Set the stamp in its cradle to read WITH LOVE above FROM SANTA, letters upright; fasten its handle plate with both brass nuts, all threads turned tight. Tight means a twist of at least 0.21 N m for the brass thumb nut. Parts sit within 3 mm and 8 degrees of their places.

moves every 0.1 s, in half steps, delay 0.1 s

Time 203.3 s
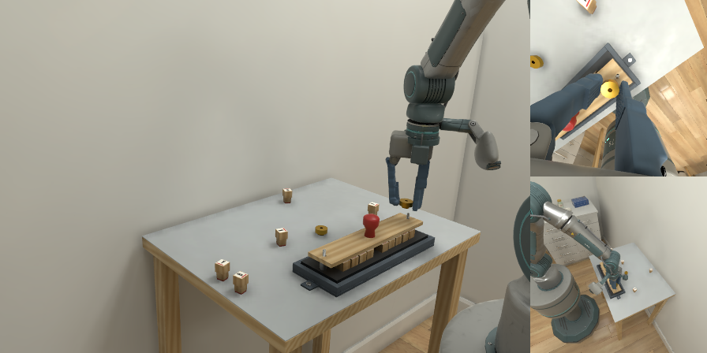C520 R579606491500600500596500473027e588475424

R502500493
R500498497
hold
hold
hold
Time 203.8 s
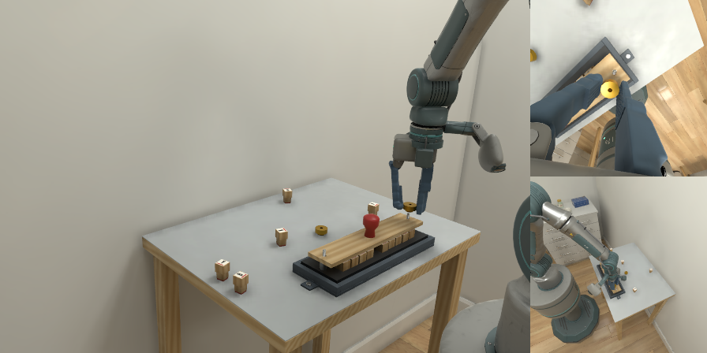C520 R580607490501600499597499475027e588475424

hold
R503500508
R506502518
R507504520
R504504515
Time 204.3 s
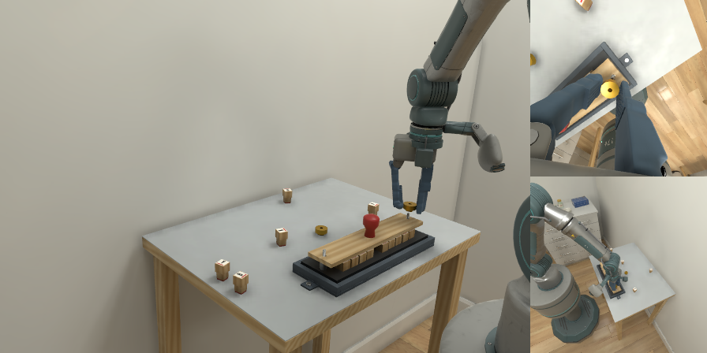C520 R580607492501600499597499475027e588476425

R503504508
R501504502
R500502500
R499502498
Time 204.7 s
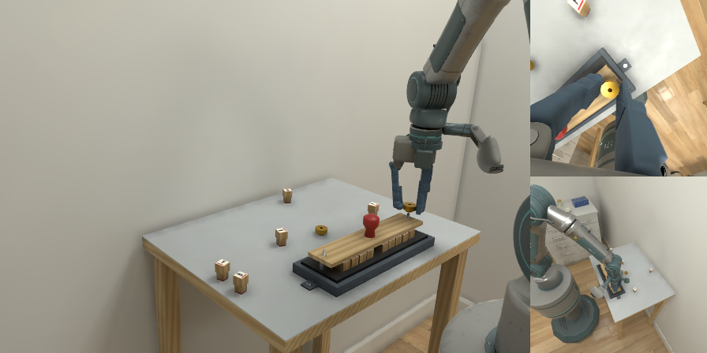C520 R581609494501600499597499475027e589477428

R500504497
R500506497
R500508497
R500512497
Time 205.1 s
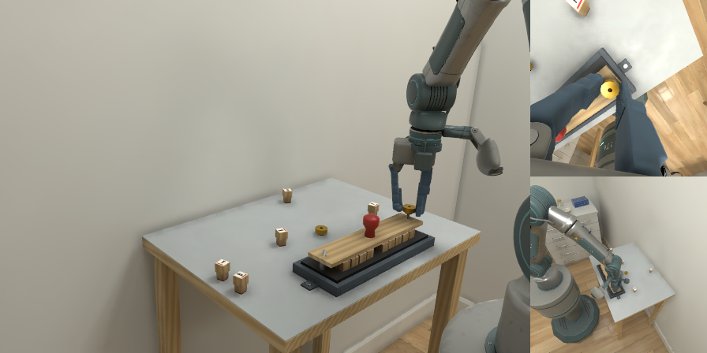C520 R581610494501600499597499475027e588477429

R500514497502500499500
R499506498
hold
hold
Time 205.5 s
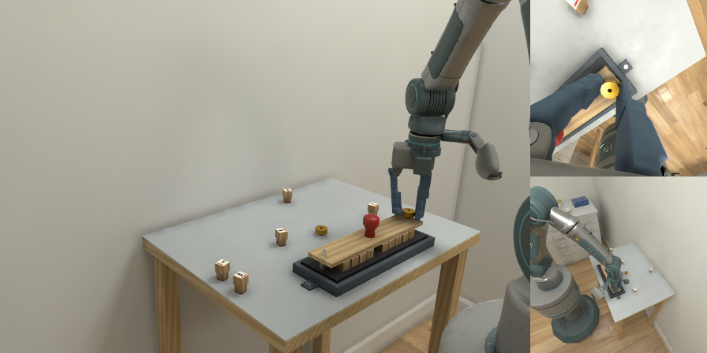C520 R581612494501600500597499475027e588478430

R499502496500528500500
R497500492500558500500
R494500492500586500500
R491500492500604500500
